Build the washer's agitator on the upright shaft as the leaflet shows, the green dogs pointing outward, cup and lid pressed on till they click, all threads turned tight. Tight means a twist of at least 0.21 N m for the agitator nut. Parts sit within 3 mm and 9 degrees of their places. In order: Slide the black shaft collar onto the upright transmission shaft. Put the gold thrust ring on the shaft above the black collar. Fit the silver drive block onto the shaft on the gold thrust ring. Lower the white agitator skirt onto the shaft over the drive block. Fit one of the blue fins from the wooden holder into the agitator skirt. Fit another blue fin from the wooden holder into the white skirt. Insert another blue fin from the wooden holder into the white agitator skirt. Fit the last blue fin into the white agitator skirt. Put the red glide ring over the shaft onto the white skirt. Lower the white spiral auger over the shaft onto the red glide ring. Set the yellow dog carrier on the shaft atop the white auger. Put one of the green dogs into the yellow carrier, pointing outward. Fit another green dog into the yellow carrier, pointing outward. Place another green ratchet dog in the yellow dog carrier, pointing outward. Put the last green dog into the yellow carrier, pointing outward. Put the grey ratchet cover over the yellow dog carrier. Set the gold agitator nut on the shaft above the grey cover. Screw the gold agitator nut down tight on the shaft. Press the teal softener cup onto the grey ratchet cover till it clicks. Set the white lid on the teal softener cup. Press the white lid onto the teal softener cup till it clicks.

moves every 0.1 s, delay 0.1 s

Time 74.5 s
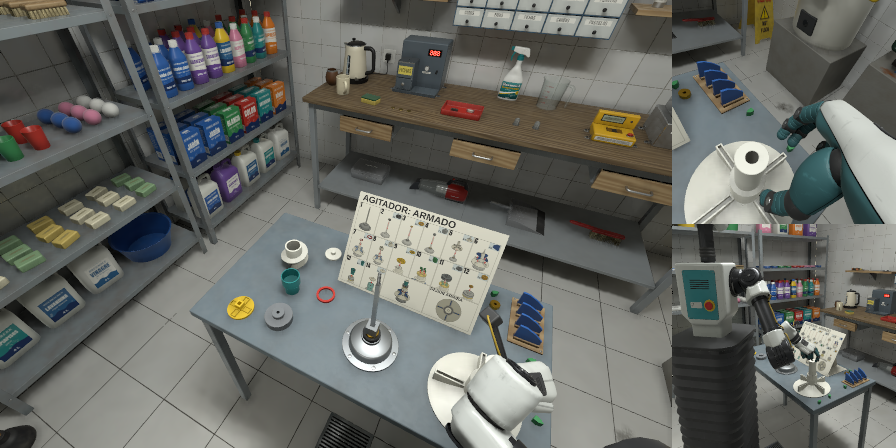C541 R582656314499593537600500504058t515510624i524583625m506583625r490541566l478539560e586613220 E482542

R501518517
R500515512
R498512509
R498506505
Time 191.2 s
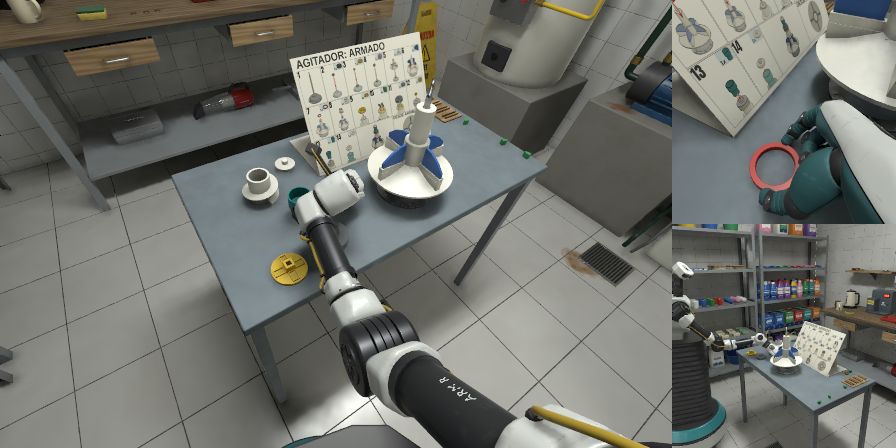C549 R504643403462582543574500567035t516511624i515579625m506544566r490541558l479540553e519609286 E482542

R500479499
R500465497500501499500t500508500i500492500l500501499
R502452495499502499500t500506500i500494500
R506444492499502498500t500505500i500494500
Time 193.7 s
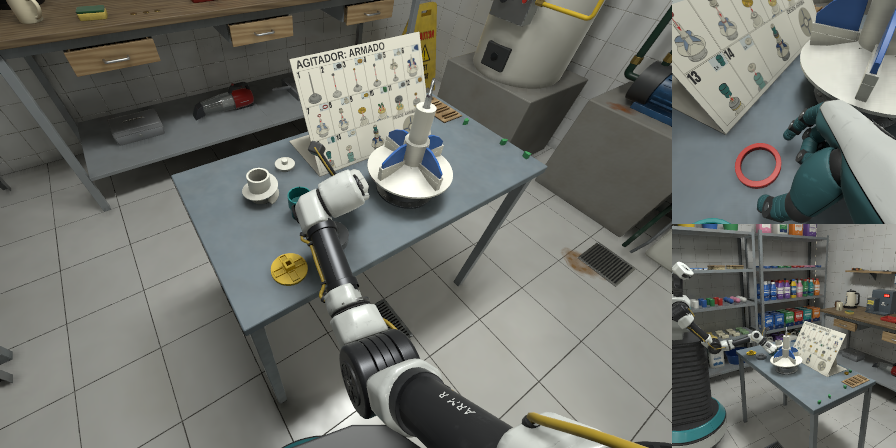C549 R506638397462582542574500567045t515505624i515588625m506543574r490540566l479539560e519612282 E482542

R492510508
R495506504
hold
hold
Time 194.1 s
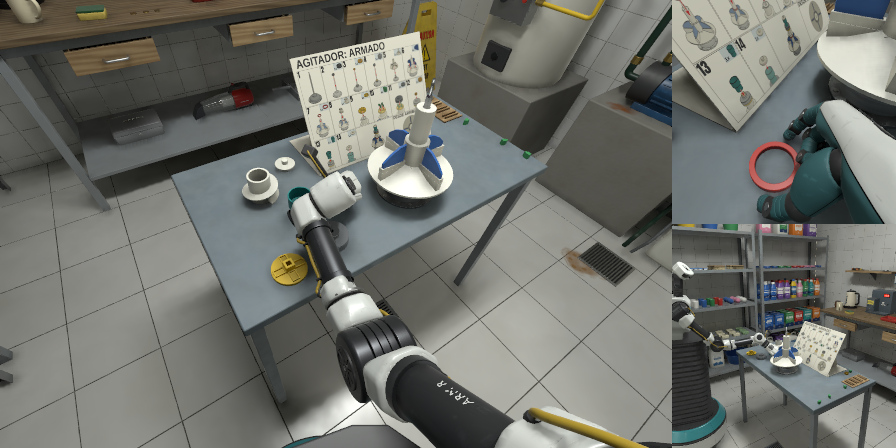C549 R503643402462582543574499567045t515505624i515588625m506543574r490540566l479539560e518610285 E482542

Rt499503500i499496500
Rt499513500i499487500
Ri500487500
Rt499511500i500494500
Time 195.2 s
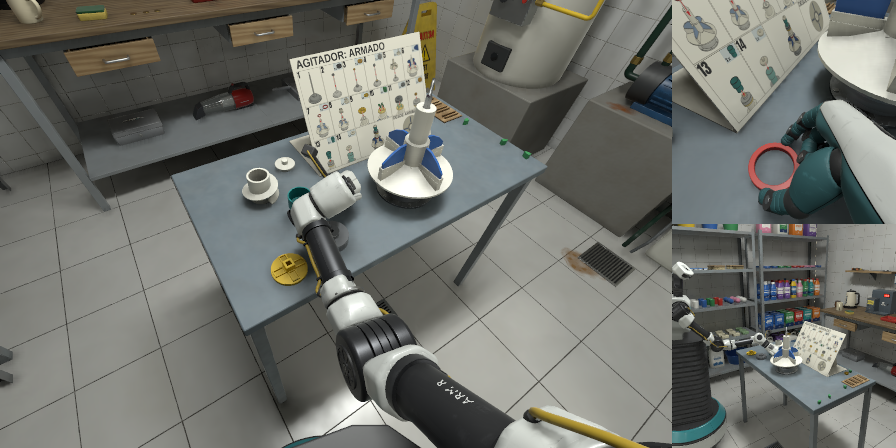C549 R502643402462582543574500567035t516511625i515579626m506543570r490540562l479539556e518610285 E482542

hold
Rm500500497r500501498l500500498
hold
R499498499
R499492499m500501498r500501498l500501499
R500483499
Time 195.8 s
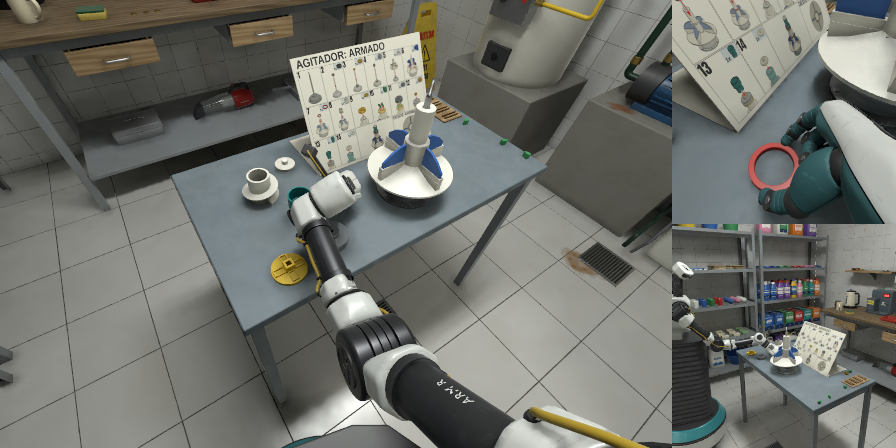C549 R502643402462582543574500567035t516511625i515579626m506544566r490541559l479540553e518609285 E482542

R502467499t501508499i500493499r500501499
R504454498t500508499i500493499
R508442498500501499500t499502500i499502500m500499503r500500502l500499502
R510442498m500499509r500498508l501498506
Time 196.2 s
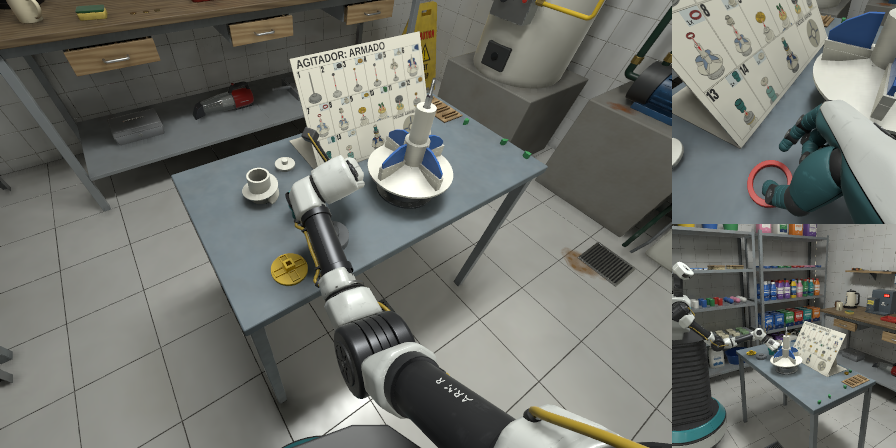C549 R503630402462582543574499567021t516521624i516570625m506544564r490542558l478541552e517609286 E482542

R508461498
Rt500499500m500500506l500499504
Rl500500502
Rr500500501
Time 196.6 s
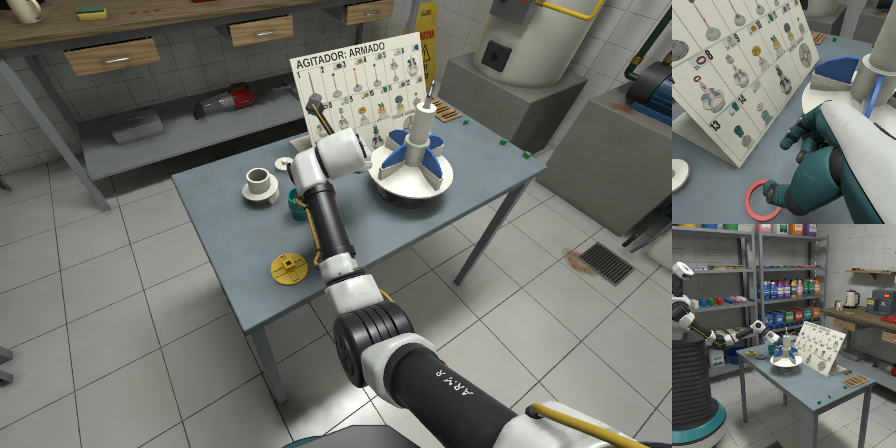C549 R506618401463582543575499566024t515519624i515574625m506543573r490540565l479539559e517606289 E482542

R500505495t500489500i500511500
R503519487500501501500t500486500i500514500
R503534479
R500542477500499501500
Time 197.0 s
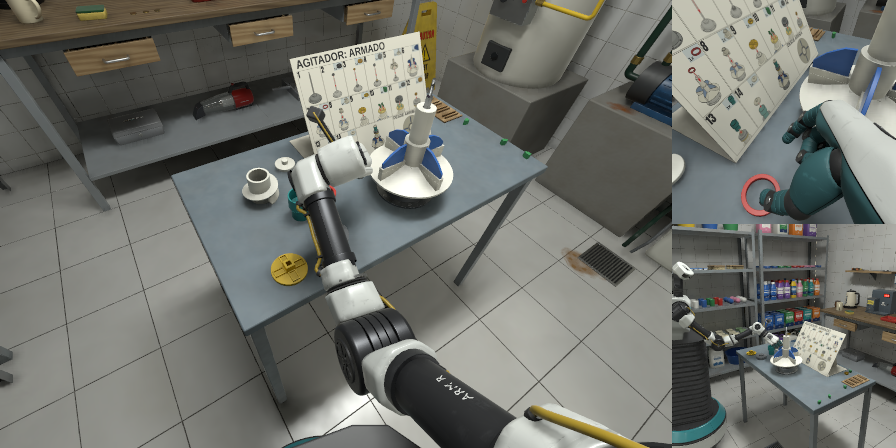C549 R507623399463582543575500566041t515509624i515585625m506543574r490540566l479539559e517608287 E482542

R497535482
R497520490
R499505496
hold
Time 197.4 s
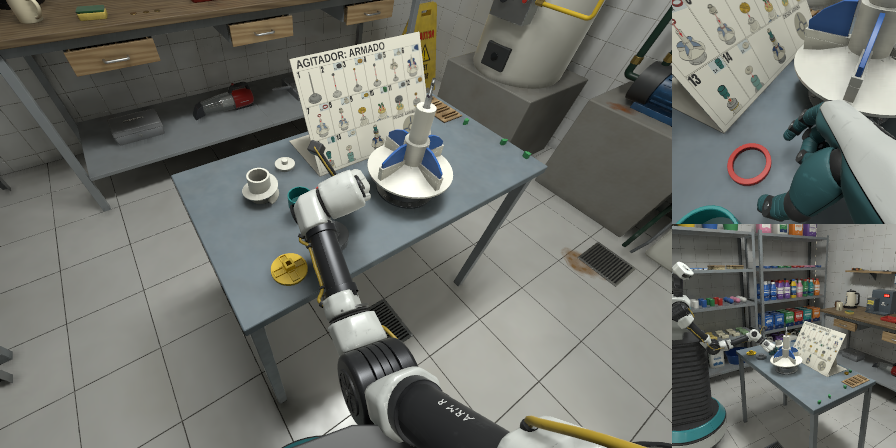C549 R506635393462582543575500567045t515505624i515588625m506543574r490540566l479539559e519614278 E482542

hold
R494505508
R489512516
R487516519
R489514515
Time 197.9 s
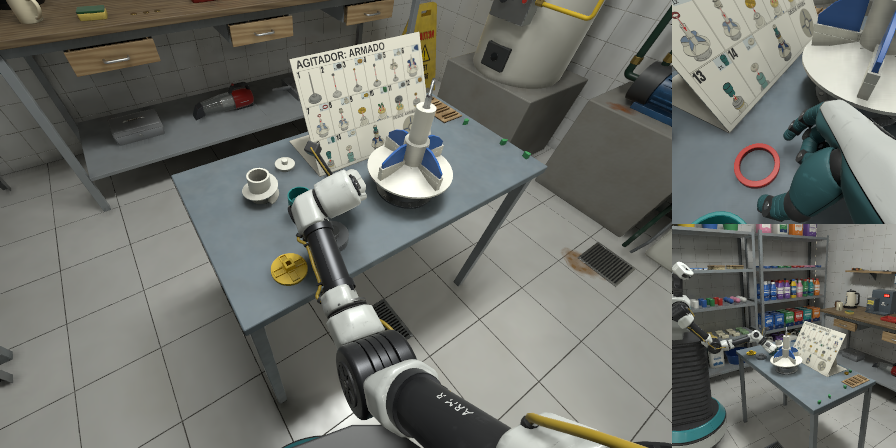C549 R504638397462582543574500567045t515505624i515588625m506543574r490540566l479539559e518613281 E482542

R491511511
R492508507
R495505503
hold
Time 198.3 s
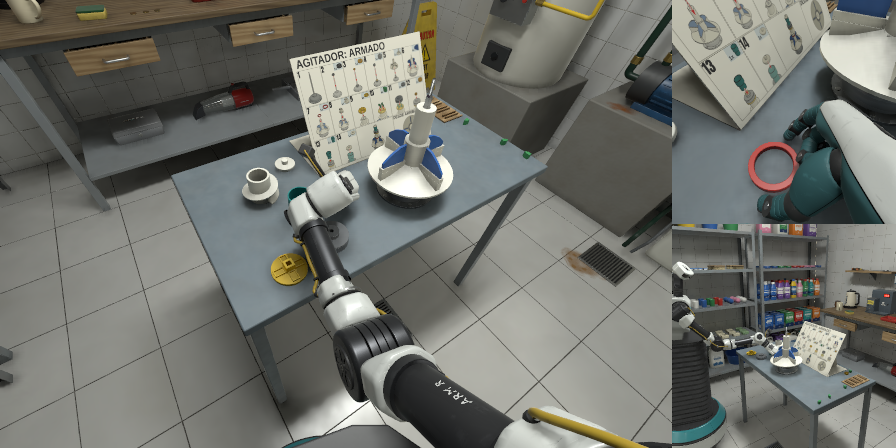C549 R501643401462582543575500567045t515505624i515588625m506543574r490540566l479539559e517609285 E482542

R499500499500499500500
hold
hold
hold
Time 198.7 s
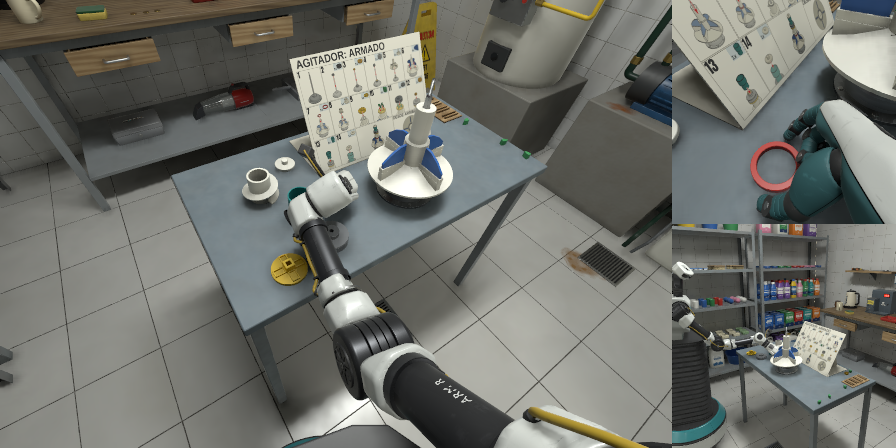C549 R500643402461582542574500567045t515505624i515588625m506543574r490540566l479539559e517609286 E482542

Rt499513500i500487500
hold
R500500499t499512500i500489500
R500500499t500502500i501498500r500500499
Rt500505500i501495500m500500497r500500497l500500498
Rl501500497
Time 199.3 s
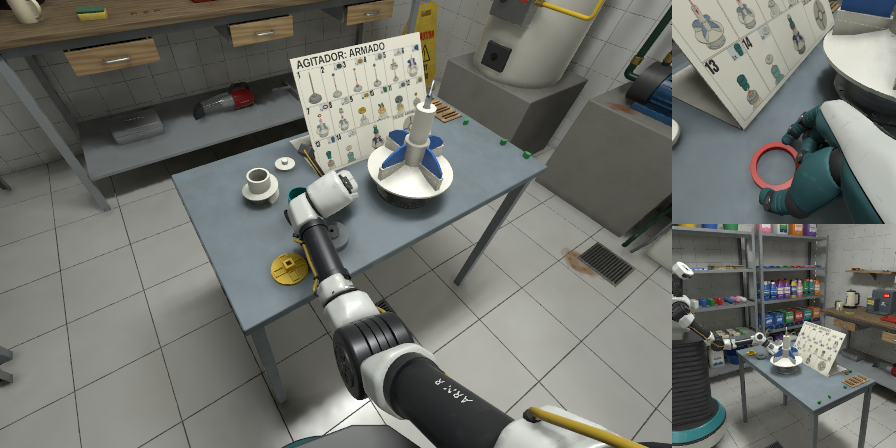C549 R501643402461582542574500567036t516511625i515581626m506543574r490540566l479539559e517609286 E482542

Rt499508499i500493499m500500497r500500497
Rm500500497r500500497l501501497
hold
Ri500493500m500500497r500500497l500500498
Rm500500497l500500498
hold
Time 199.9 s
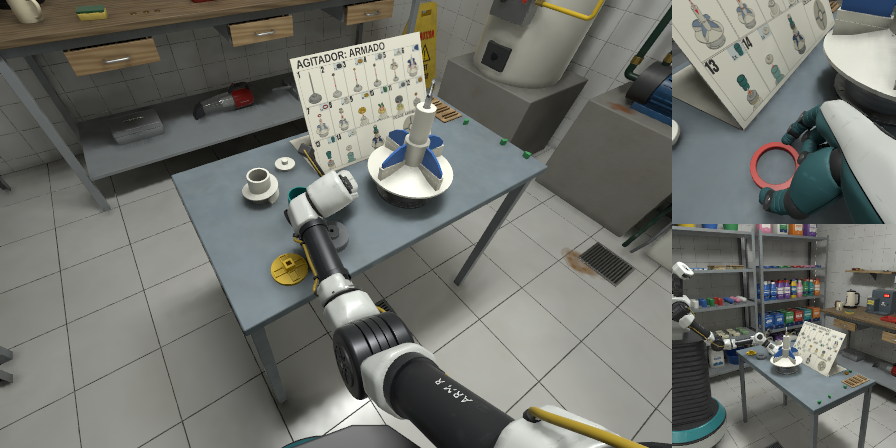C549 R501643402461582543574500567035t516512624i515581625m506543568r491540560l479540555e517609286 E482542

Rm500501498r499501499l500501499
R500499498
R500494498
R500486499m500500499r500501499l500501499
R501470500
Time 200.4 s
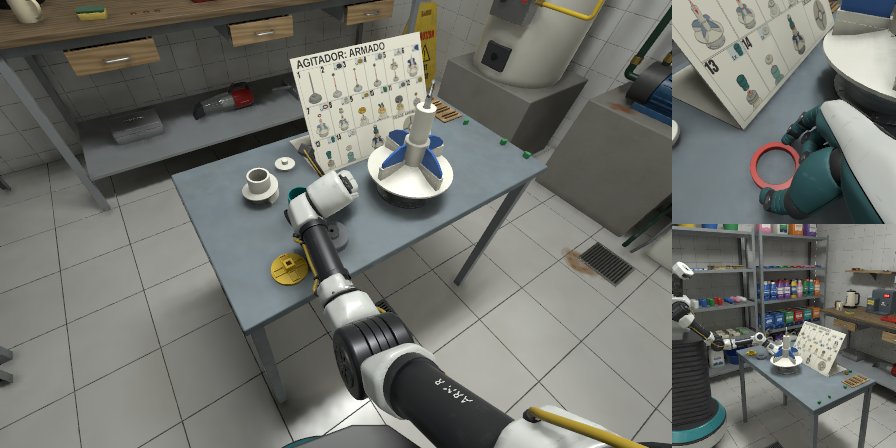C549 R501643402461582542574500567035t515512624i515581626m506544565r490540559l479541553e517609286 E482542

R504456500500501499500t500508500i501492499r500501499
R509444499t500507500i500494499r500501499
R513441499499500498500t500500501i500501500m500499510r500499508l501498507
R511456499
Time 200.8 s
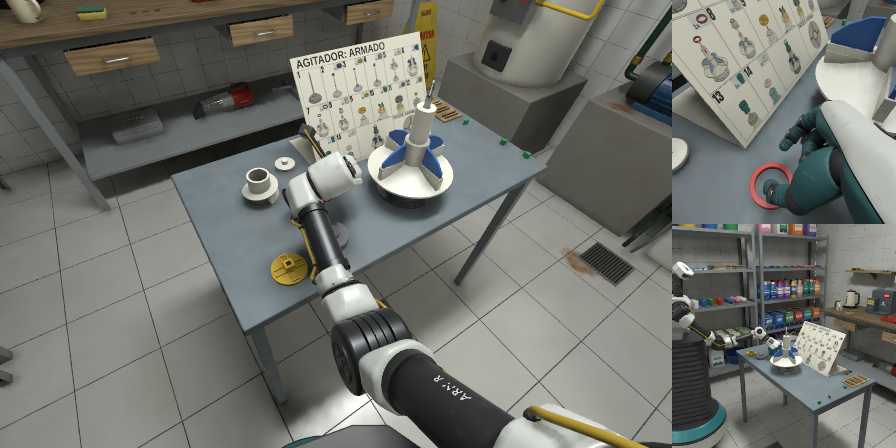C549 R502629402462582543574500567020t515522624i516570625m506544565r490542558l478541552e516607287 E482542

R505479499499499499500m500500507
Rl500500502
Rr500500501
Rt500498499i500502500
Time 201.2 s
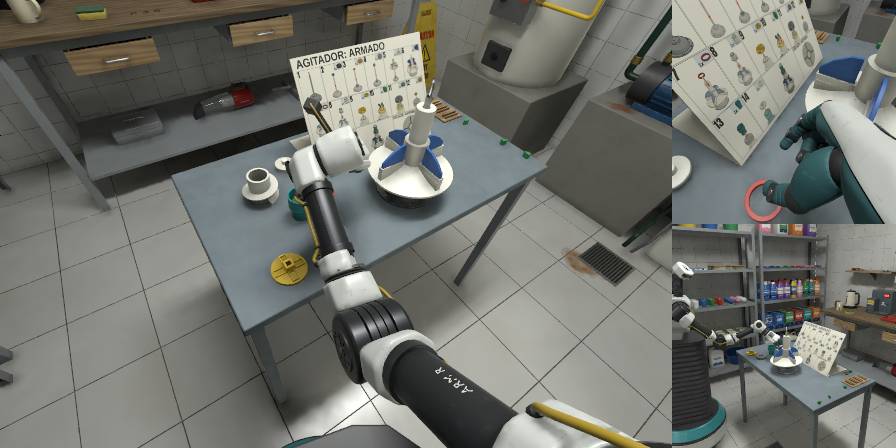C549 R505619402463583541574500568024t515520625i515574625m506543574r490540566l479539559e516605289 E482542

R501509493t500486499i500514500
R503525484501501501500t500486500i500514500
R502539477
R499541475501500502500
